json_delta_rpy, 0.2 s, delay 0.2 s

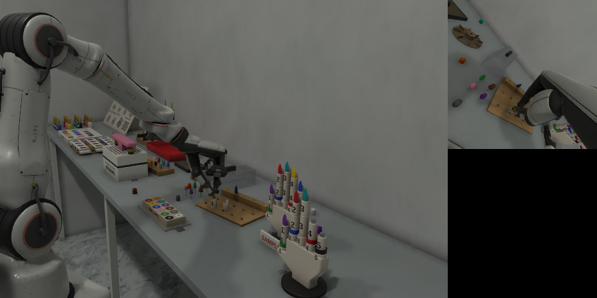R 625 -84 72, 3 -28 -96, 92 -36 13, 0, tips 21 58 176, 23 77 178, 9 64 89, -14 60 80, -31 59 72. Base. Camera -328 -705 508, 82 50 -26, 53 -85 2

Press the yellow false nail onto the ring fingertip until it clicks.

{"arm": {"position": {"x": -0.3, "y": -0.1, "z": -4.7}}}
